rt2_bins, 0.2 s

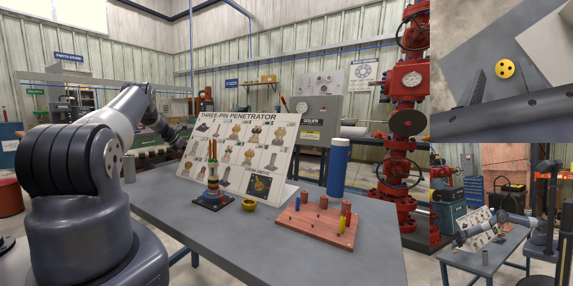R 691 399 65, 64 -24 -73, -35 -94 0, 52. Base. Camera -39 -364 319, 76 62 -18, 63 -78 -1

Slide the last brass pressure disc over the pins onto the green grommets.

0 138 125 117 127 125 131 135 128 128 128
